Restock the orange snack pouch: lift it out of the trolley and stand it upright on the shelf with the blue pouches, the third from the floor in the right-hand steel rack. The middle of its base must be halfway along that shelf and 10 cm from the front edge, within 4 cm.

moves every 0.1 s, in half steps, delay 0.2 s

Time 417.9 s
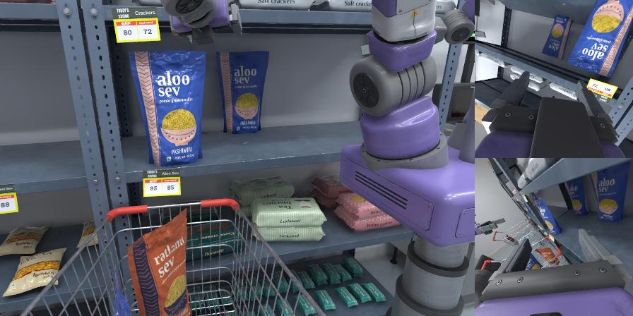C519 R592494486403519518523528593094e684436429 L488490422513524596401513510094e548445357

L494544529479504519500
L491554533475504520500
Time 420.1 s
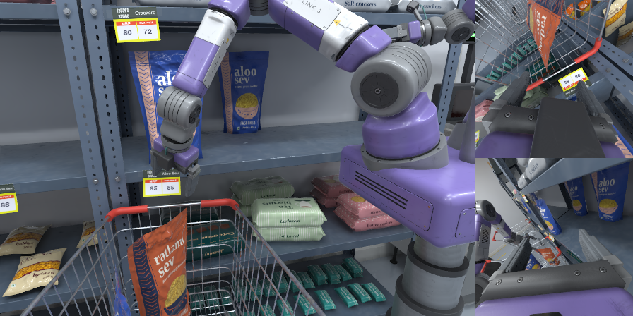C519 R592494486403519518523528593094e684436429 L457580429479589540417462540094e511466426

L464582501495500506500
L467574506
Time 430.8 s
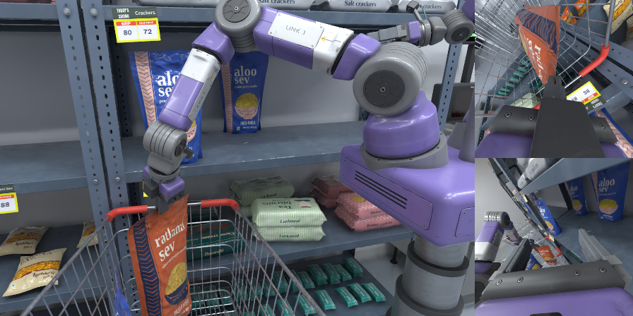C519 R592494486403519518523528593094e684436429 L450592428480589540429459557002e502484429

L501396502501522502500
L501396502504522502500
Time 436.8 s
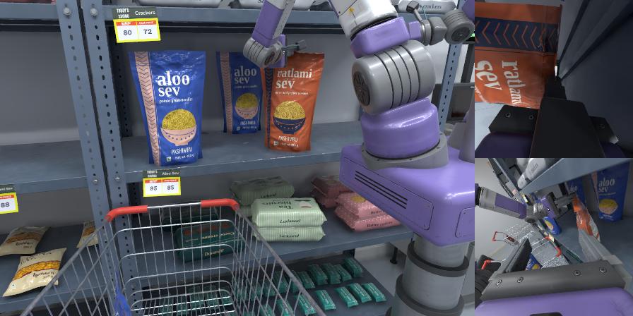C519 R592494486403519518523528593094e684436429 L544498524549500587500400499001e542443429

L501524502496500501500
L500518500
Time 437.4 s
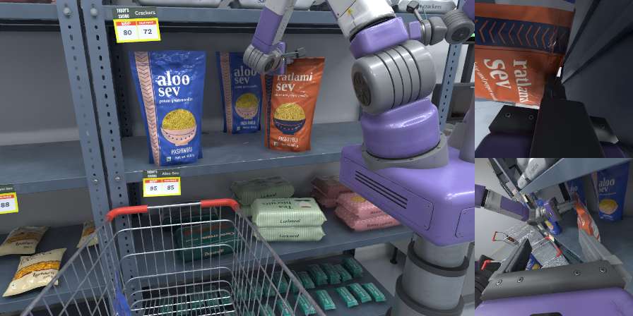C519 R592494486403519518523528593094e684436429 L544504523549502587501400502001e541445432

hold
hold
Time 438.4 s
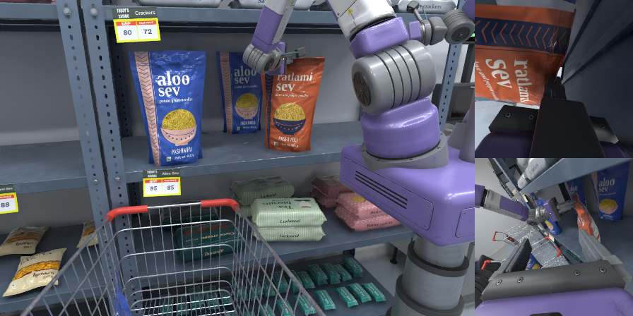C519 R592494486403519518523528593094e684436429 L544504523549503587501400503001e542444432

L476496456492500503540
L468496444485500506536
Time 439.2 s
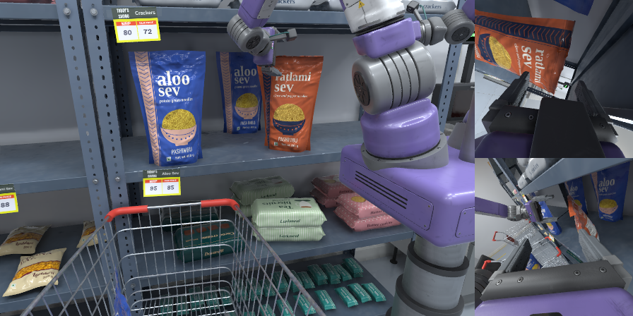C519 R592494486403519518523528593094e684436429 L532502500547529584509404528094e539438408

L484496474488502504500
L494500487
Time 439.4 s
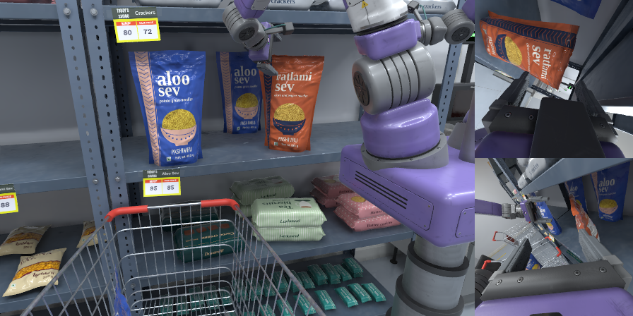C519 R592494486403519518523528593094e684436429 L529502495546536581511407535094e539437400

hold
L500500500
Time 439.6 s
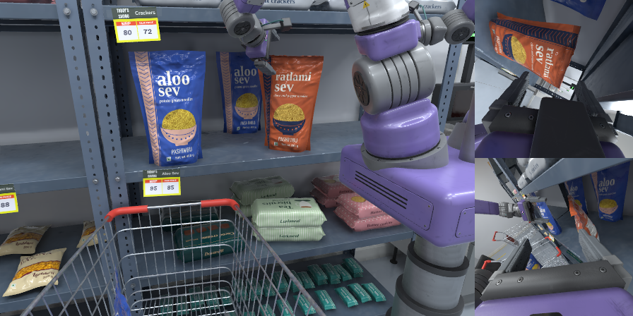C519 R592494486403519518523528593094e684436429 L527501492546539579512408538094e539437397

hold
hold
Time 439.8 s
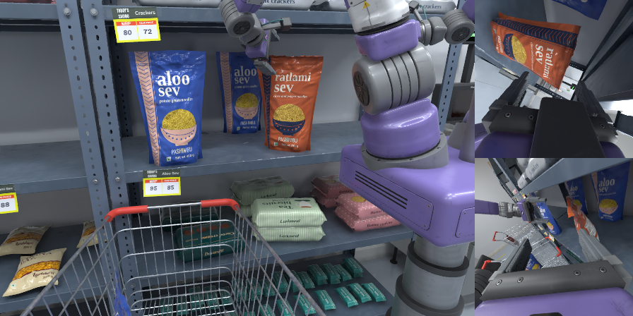C519 R592494486403519518523528593094e684436429 L527502492546539579512408538094e539437396

hold
hold
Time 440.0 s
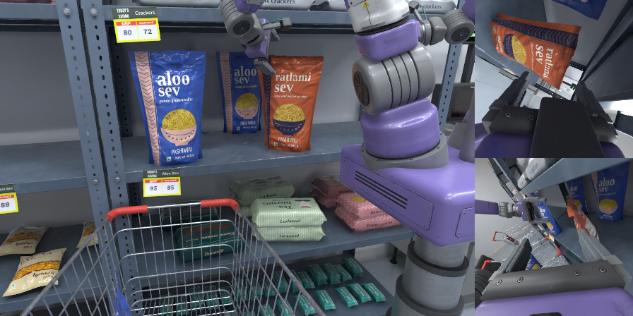C519 R592494486403519518523528593094e684436429 L527502492546539579513408538094e539437396

hold
hold
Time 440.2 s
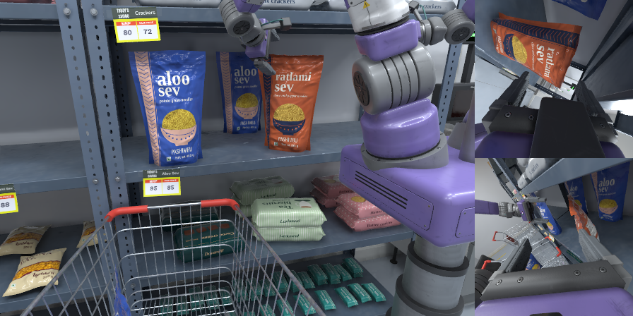C519 R592494486403519518523528593094e684436429 L527502492546539579513408538094e539437396

hold
hold
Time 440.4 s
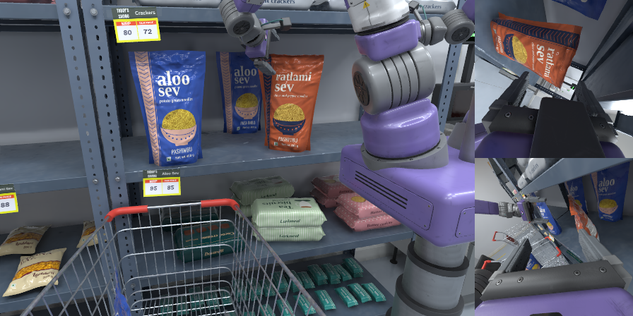C519 R592494486403519518523528593094e684436429 L527502492546539579513408538094e539437396

hold
hold
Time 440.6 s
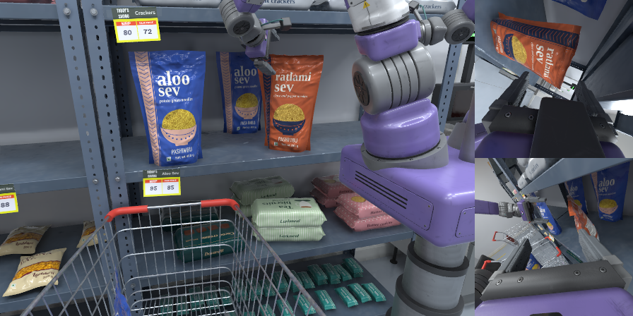C519 R592494486403519518523528593094e684436429 L527502492546539579513408538094e539437396

hold
hold
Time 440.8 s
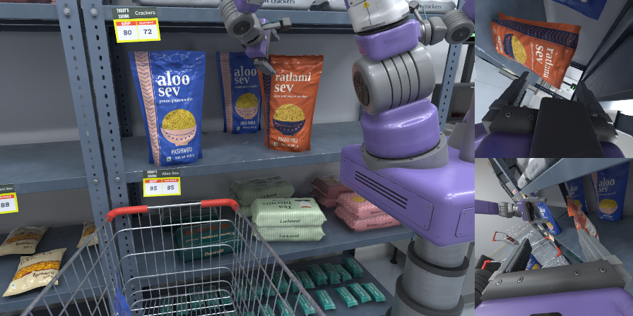C519 R592494486403519518523528593094e684436429 L527502492546539579513408538094e539437396

hold
hold
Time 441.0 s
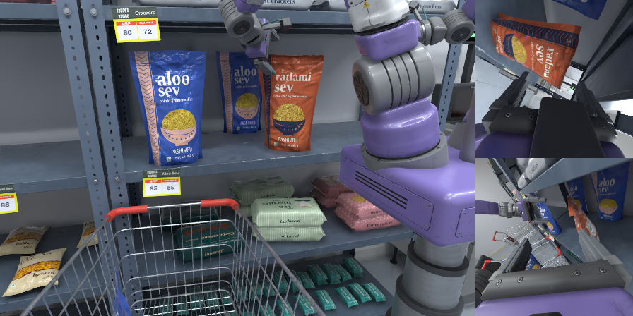C519 R592494486403519518523528593094e684436429 L527502492546539579513408538094e539437396

hold
hold
hold
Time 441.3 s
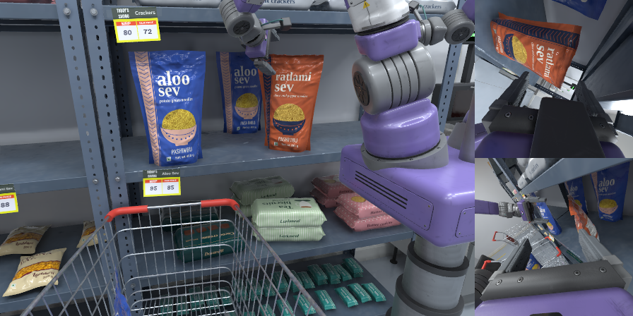C519 R592494486403519518523528593094e684436429 L527502492546539579513408538094e539437396

hold
hold
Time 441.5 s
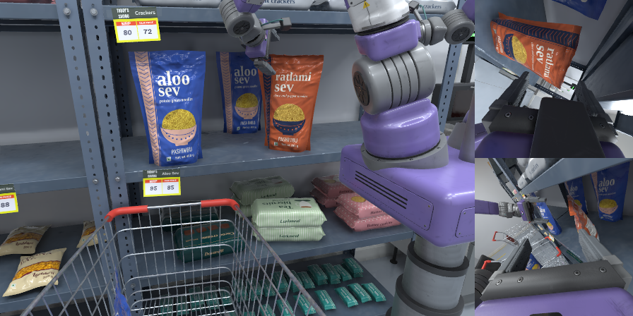C519 R592494486403519518523528593094e684436429 L527502492546539579513408538094e539437396

hold
hold
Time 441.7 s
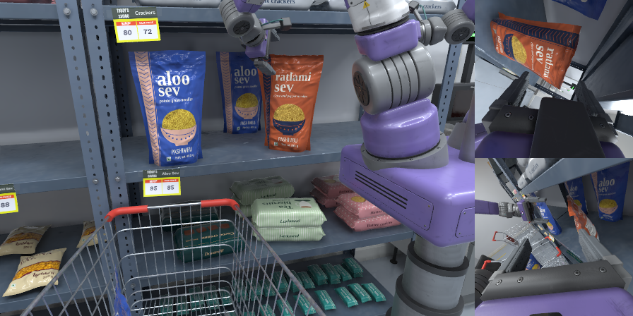C519 R592494486403519518523528593094e684436429 L527502492546539579513408538094e539437396

hold
hold
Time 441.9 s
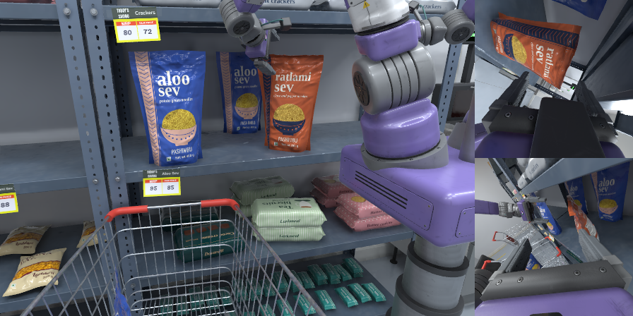C519 R592494486403519518523528593094e684436429 L527502492546539579513408538094e539437396

hold
hold
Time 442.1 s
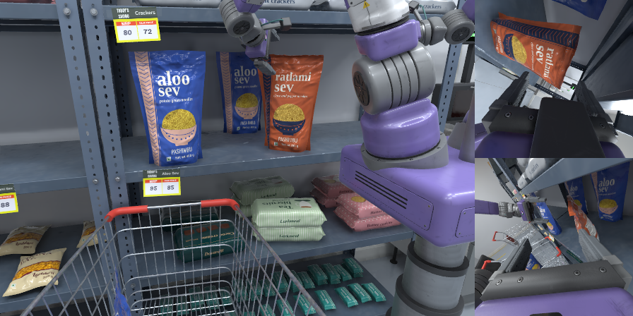C519 R592494486403519518523528593094e684436429 L527502492546539579513408538094e539437396

hold
hold
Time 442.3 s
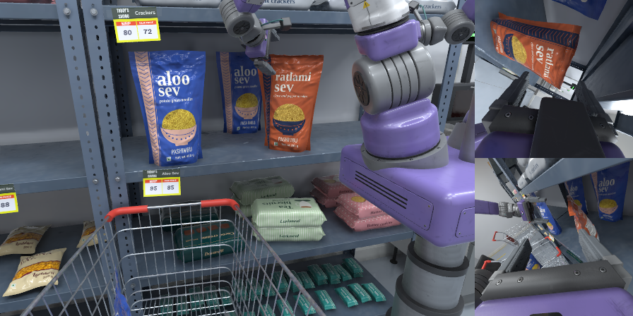C519 R592494486403519518523528593094e684436429 L527502492546539579513408538094e539437396

done
